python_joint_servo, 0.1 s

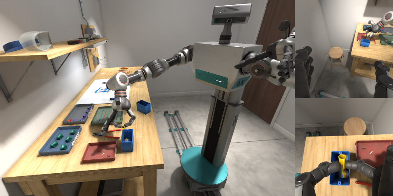R joints 77 -5 -51 21 -104 69 -144, 772 76 121, 19 54 -82, 94 -34 -1, 6, tips 0 -15 128, 23 91 139, 0 9 131, -23 84 142. L joints -12 78 76 142 -85 90 -59, 353 366 414, 86 -12 -50, -19 -98 -9, 126, tips 0 76 145, 23 -74 147, 0 -74 147, -23 -74 147. Torso joints 753. Base. Camera 908 616 543, -40 -80 -44, -89 46 -2
right.servo_j([1.338, -0.091, -0.891, 0.372, -1.821, 1.203, -2.509])
right.gripper.move(0.006)
right.move_thumb(0.000, -0.015, 0.128)
right.move_index(0.023, 0.091, 0.139)
right.move_middle(0.000, 0.009, 0.131)
right.move_ring(-0.023, 0.084, 0.142)
left.servo_j([-0.217, 1.361, 1.325, 2.479, -1.475, 1.577, -1.035])
left.gripper.move(0.126)
left.move_thumb(0.000, 0.076, 0.145)
left.move_index(0.023, -0.074, 0.147)
left.move_middle(0.000, -0.074, 0.147)
left.move_ring(-0.023, -0.074, 0.147)
torso.move(0.753)
base.move(0.000, 0.000, 0.000)

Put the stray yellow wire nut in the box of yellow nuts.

right.servo_j([1.350, -0.116, -0.887, 0.322, -1.819, 1.187, -2.538])
right.gripper.move(0.000)
right.move_thumb(0.000, -0.012, 0.126)
right.move_middle(0.000, 0.004, 0.129)
right.move_ring(-0.023, 0.083, 0.143)
left.servo_j([-0.217, 1.363, 1.324, 2.480, -1.475, 1.574, -1.033])
